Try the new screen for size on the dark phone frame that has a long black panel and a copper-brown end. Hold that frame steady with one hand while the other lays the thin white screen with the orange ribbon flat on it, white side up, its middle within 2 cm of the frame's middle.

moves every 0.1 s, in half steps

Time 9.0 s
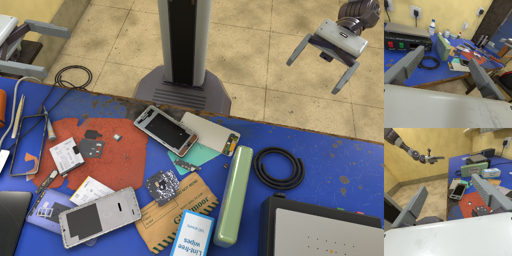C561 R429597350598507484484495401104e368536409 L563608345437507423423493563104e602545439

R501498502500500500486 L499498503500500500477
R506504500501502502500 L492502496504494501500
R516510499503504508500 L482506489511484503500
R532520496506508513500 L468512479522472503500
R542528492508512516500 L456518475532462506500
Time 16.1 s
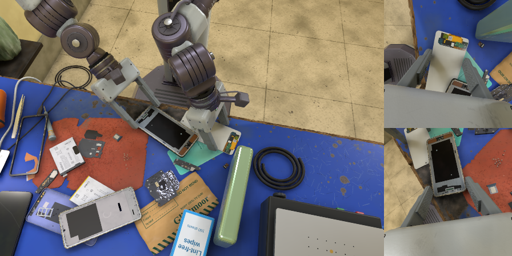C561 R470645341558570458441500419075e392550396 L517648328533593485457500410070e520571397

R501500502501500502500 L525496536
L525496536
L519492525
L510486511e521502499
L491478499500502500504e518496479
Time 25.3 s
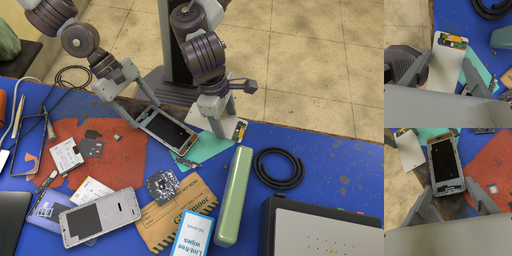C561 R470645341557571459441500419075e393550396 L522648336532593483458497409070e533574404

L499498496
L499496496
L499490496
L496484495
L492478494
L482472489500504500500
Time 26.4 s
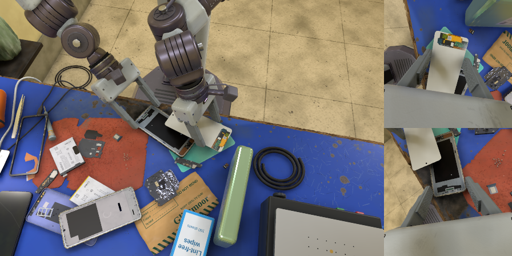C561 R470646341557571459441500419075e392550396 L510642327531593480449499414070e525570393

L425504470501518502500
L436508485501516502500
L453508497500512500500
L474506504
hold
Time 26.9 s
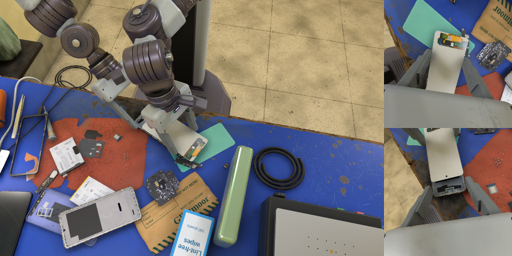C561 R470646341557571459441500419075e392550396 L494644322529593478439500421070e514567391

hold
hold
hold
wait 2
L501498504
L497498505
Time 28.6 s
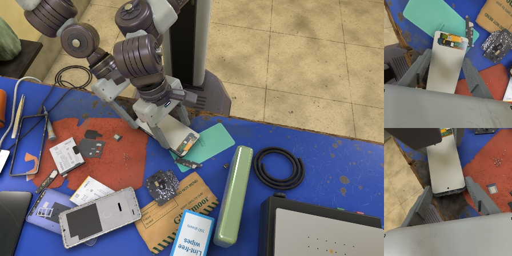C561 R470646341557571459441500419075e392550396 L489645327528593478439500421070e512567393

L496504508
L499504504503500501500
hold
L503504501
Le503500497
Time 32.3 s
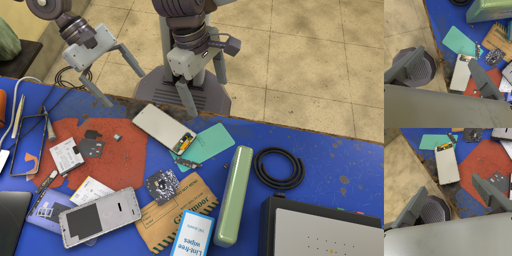C561 R459627349557571459441500419104e373538401 L508621339528594478438500421104e554561378

hold
hold
hold
hold
hold
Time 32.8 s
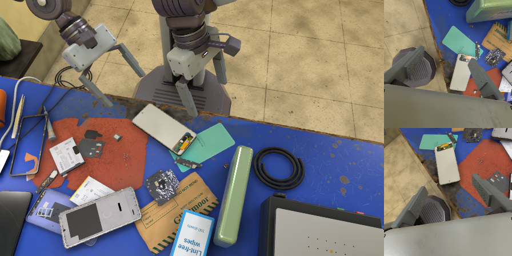C561 R459628349557571459441500419104e373538401 L508621339528594478438500421104e554561378

done
